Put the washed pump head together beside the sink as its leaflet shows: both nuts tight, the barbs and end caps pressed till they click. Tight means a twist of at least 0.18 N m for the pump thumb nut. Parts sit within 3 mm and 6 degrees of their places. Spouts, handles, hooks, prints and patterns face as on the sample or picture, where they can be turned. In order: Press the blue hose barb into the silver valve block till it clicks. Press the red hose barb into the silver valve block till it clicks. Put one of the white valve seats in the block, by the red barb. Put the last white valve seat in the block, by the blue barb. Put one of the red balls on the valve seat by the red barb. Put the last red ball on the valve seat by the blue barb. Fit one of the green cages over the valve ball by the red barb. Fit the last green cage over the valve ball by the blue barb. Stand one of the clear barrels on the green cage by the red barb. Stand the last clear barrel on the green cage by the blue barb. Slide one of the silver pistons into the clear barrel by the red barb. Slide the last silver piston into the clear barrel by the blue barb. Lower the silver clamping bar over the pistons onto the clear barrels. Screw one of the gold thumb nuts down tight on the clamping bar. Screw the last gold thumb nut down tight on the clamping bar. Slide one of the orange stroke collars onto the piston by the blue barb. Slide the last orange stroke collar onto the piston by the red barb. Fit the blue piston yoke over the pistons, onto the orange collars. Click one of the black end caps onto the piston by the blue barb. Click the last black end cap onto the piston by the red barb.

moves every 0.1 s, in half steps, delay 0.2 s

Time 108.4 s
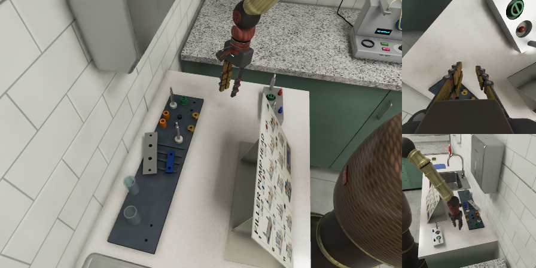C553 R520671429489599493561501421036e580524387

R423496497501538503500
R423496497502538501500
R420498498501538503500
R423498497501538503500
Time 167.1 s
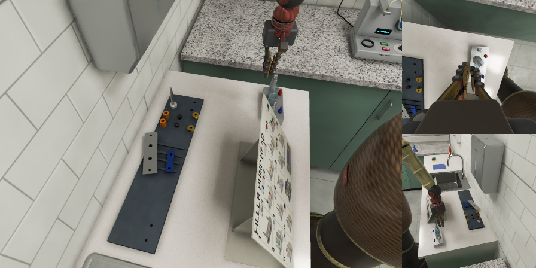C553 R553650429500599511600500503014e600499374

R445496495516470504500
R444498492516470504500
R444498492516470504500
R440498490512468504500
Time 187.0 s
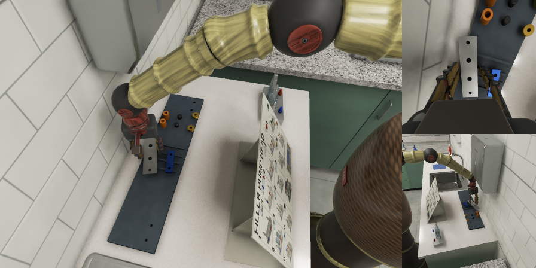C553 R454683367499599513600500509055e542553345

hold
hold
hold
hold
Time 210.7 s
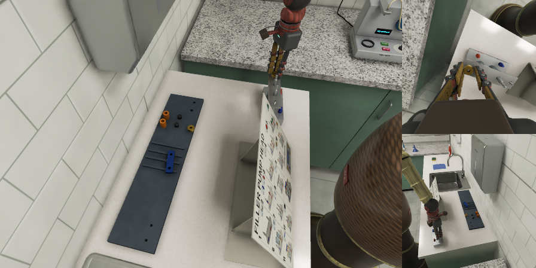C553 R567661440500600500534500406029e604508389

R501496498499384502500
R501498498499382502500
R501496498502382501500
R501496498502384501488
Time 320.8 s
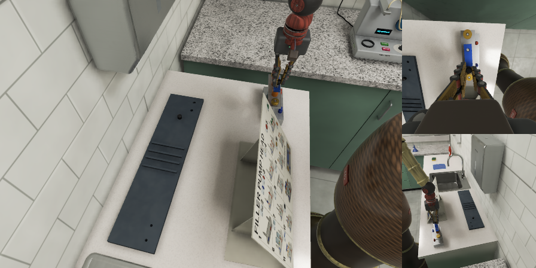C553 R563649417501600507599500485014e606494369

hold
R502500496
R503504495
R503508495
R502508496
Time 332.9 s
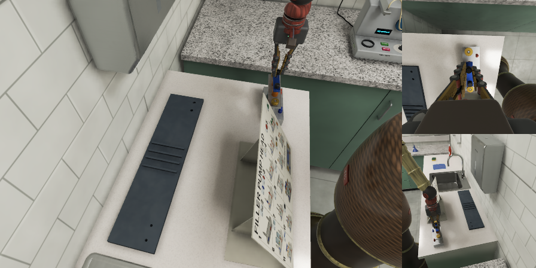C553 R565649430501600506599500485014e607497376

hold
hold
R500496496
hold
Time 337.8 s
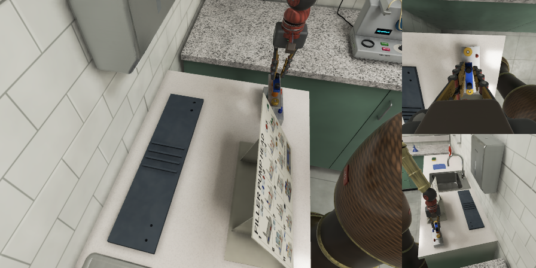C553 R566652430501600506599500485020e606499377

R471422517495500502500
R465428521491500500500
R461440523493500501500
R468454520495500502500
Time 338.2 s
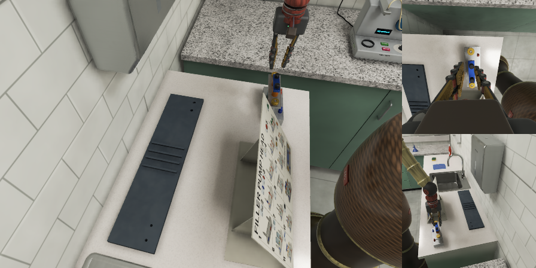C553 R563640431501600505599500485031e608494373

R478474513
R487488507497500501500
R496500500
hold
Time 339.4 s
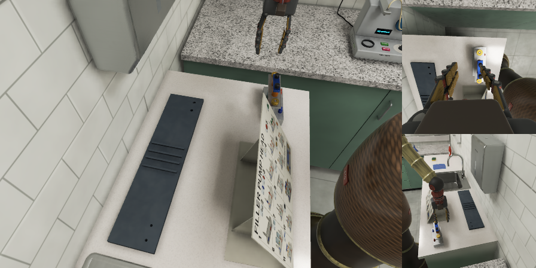C553 R555631437500600500599500485060e607494375

hold
hold
hold
hold
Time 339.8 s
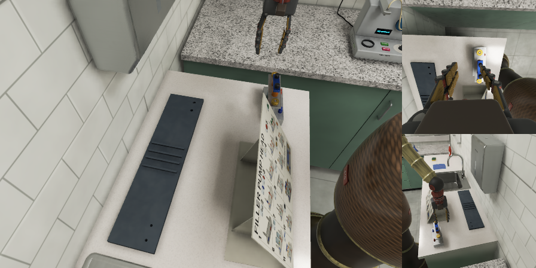C553 R555631437500600500599500485060e607494375

done
